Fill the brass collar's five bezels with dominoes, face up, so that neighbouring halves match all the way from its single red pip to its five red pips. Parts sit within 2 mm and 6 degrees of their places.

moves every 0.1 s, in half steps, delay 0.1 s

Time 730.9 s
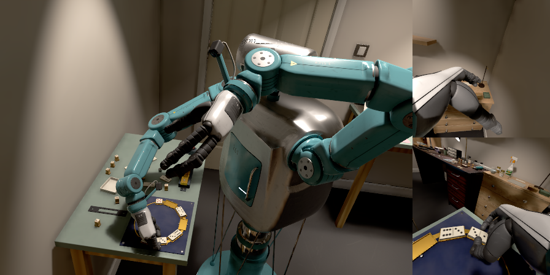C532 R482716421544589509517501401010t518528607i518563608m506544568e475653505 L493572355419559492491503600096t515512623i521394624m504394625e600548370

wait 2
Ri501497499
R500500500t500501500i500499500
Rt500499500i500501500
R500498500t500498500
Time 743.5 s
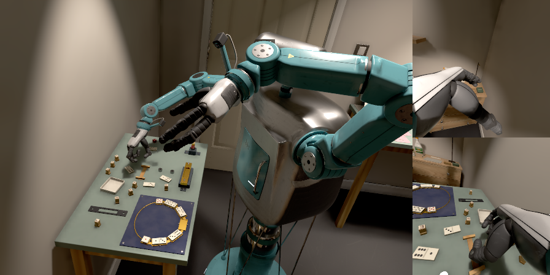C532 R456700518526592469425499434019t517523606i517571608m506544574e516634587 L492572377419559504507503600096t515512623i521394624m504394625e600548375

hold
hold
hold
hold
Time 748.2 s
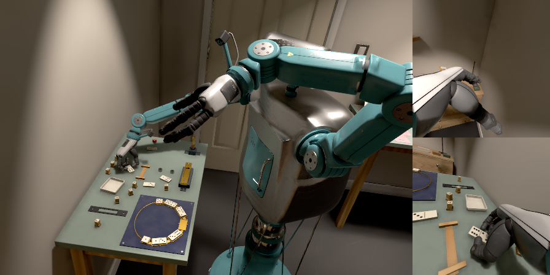C532 R437713516525592470423500437010t518529607i518563608m507544568e506646565 L492572379419559506509503600096t515512623i521394624m504394625e600548376

R525442471502510499500
R547452446504516498500
R565472426504522498500m500501498
R574488416504524498500
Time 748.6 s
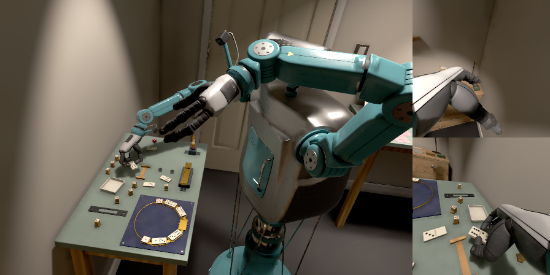C532 R445705506522593470416502445010t518529607i518563608m507544566e509639575 L492572379419559506509503600096t515512623i521394624m504394625e600548376

R574494416501526497500
R575498414501526497500
R579500408503528497500
R582498400503532497500
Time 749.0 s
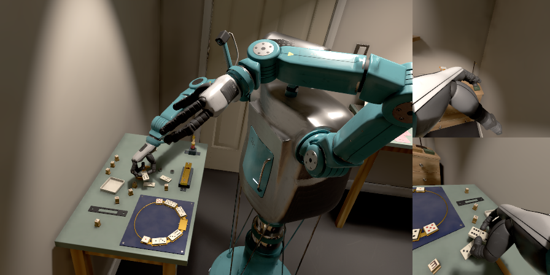C532 R464705485517593468407505464010t518529607i518563608m507545565e509640574 L492572379419559506509503600096t515512623i521394624m504394625e600548376

R584498397504534498500
R584498397504534498500
R584498399503532497500e486562402
R584500399503532497500e488558386
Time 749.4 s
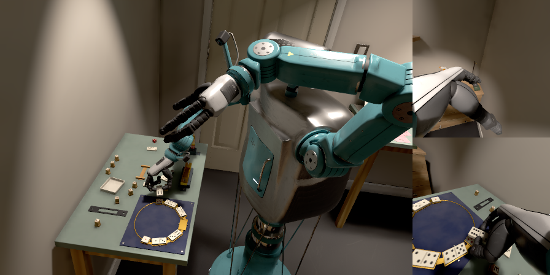C532 R482704463511594467401508488010t518529606i518563608m507545565e507654559 L492572379419559506509503600096t515512623i521394624m504394625e600548376

R587502400505532496500e498556372
R582504404505530496500e509550367
R570512418503526497500e520542384
R553524440503520497500e525532412
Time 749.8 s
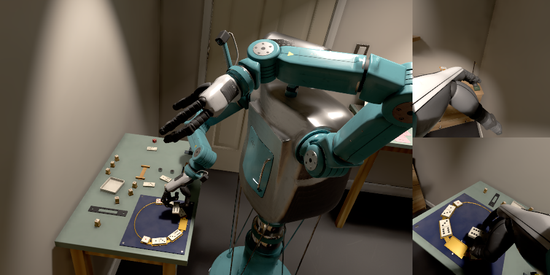C532 R496705446507594467401510507010t518529606i518563608m507545565e509665533 L492572379419559506509503600096t515512623i521394624m504394625e600548376

R531532466502512499500
R512532487
R504524498
R500514500
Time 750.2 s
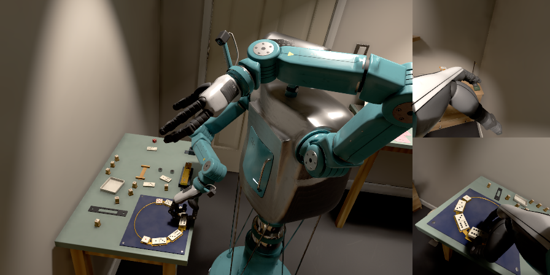C532 R501712442506595468401510512010t518529606i518563608m507545565e513668527 L492572379419559506509503600096t515512623i521394624m504394625e600548376

Rt498502499
hold
hold
R501504502489500505500t499501499i500495498
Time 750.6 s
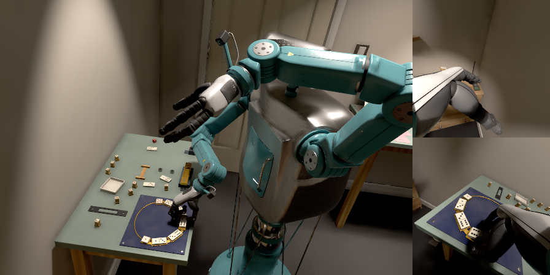C532 R501712442506594468401510512010t517529607i518563608m507545565e513668527 L492572379419559506509503600096t515512623i521394624m504394625e600548376

R501510502479498511500i501496498m500499502
R501510502482498509500
R500508500m500500503
R500508500m500500502
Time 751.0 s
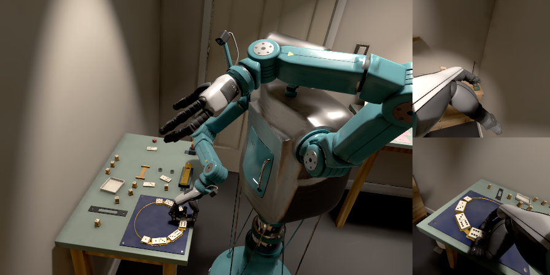C532 R500714442501591458401506510010t516529607i518563608m507544567e515670532 L492572379419559506509503600096t515512623i521394624m504394625e600548376

R500508500
R500506500
R500504500499500503500
R499502498497500503500
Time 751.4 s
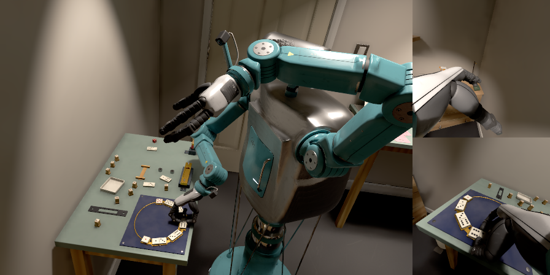C532 R500715441500590457401505510010t516529607i518563608m507544568e515671532 L492572379419559506509503600096t515512623i521394624m504394625e600548376

R497502497496500506500
R497504499493500509500
R498504501493500514500e504504509
R501506502492500512500
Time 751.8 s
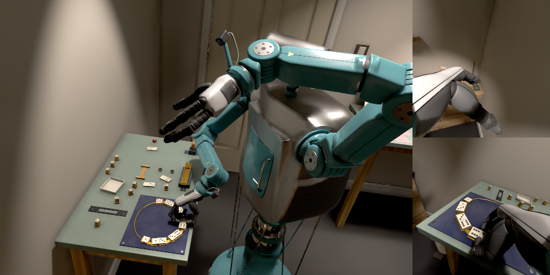C532 R500716441495589454401500510010t517528607i518563608m507544568e516672533 L492572379419559506509503600096t515512623i521394624m504394625e600548376

R503504501495500509500
R503504501497500503500
hold
Rt500502498i500496499
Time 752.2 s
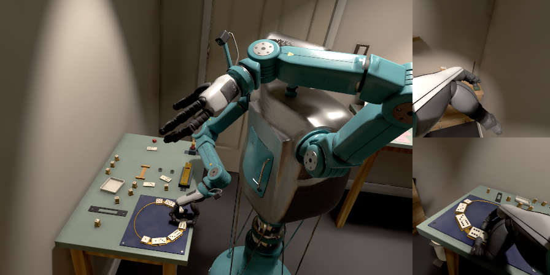C532 R500716441492587451401496510010t517529607i518563608m507544568e517672534 L492572379419559506509503600096t515512623i521394624m504394625e600548376

Rm500500499
Rt500502499i500497499
R500500500t500501500i500499499m500500499
Rt500499500i501500499m500500501
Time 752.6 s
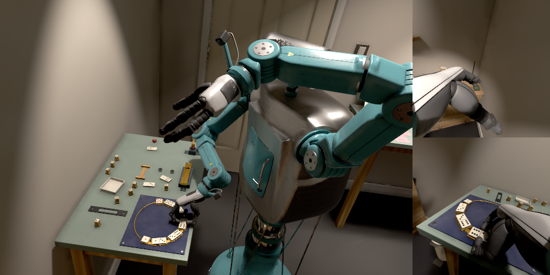C532 R500716441492587451401496510010t517529607i518564608m507544567e517672534 L492572379419559506509503600096t515512623i521394624m504394625e600548376

Rt500498500i501501500m500500501
R500498500t499497501i500502500
Rt499497500i499504500
R501496502t499492500i498509499m500500503
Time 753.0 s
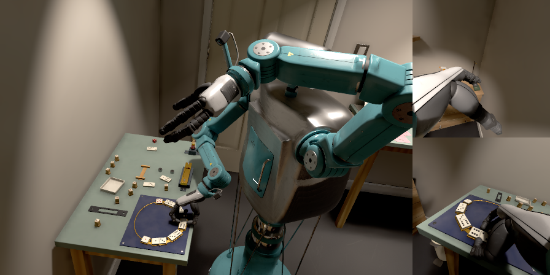C532 R500716441492587451401496510014t516526607i518566608m507544568e517672534 L492572379419559506509503600096t515512623i521394624m504394625e600548376

R501486508t499488502i498513500m500500505
R500474517t498486508i498515507m500500505
R496454532500498500500t498491506e482480531
R488436546500496500500m500500502e473468545
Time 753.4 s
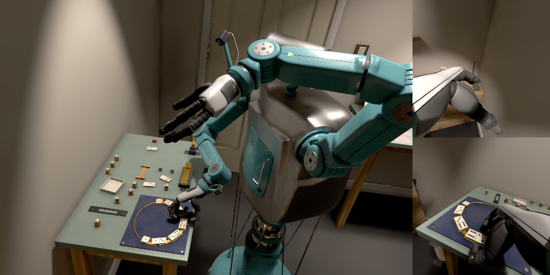C532 R500710445492587451401496510036t514512613i516582614m507544573e515670538 L492572379419559506509503600096t515512623i521394624m504394625e600548376

R476422559500492500500t501499500e468456565
R467416567500488500500t501500500e469444579
R463422564500488500500t501500500
R468434554500490500500
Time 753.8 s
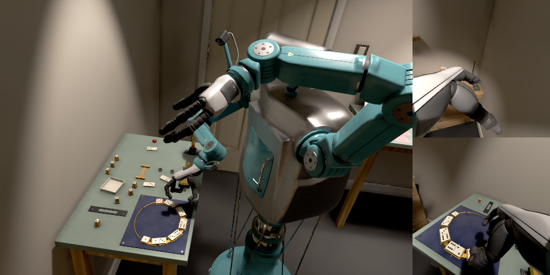C532 R494693458495587451400496503037t515511613i515583615m507544574e509660553 L492572379419559506509503600096t515512623i521394624m504394625e600548376

R476452538500492500500
R485468526
R492484512
hold
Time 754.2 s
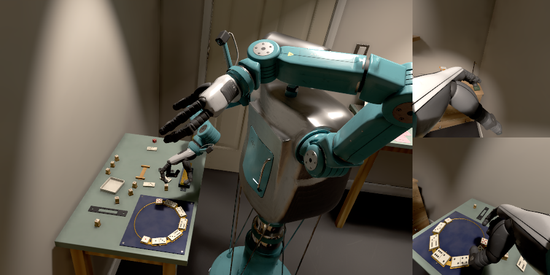C532 R490686464497587450400496499037t515511613i515583615m507544574e508654561 L492572379419559506509503600096t515512623i521394624m504394625e600548376

hold
hold
hold
hold
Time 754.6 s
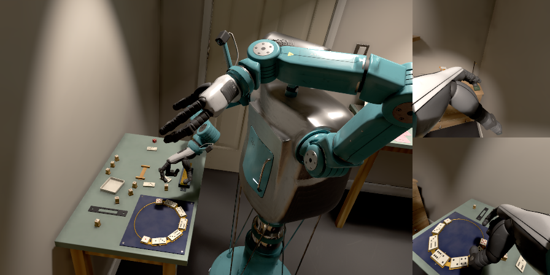C532 R490686464497587450400496499037t515511613i515583615m507544574e508654561 L492572379419559506509503600096t515512623i521394624m504394625e600548376

hold
hold
hold
hold
